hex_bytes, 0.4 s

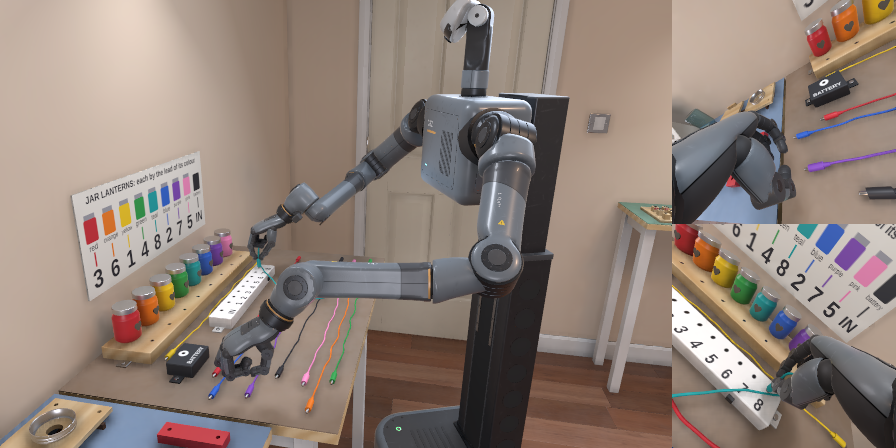R -223 547 1352, -12 99 -3, -99 -12 1, 0, tips 26 47 120, 25 64 123, 6 44 75, -13 40 67. L -168 558 763, -1 100 0, 98 1 19, 8, tips 17 -29 107, 25 -63 109, 6 -44 74, -13 -40 66. Base. Camera 617, 0 31 95, 100 -1 0

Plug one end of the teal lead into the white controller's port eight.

8017F4866800800800FFF800800800800800800800800800800800800800800800800800800EB7800800800800800800800800800800800800800800800
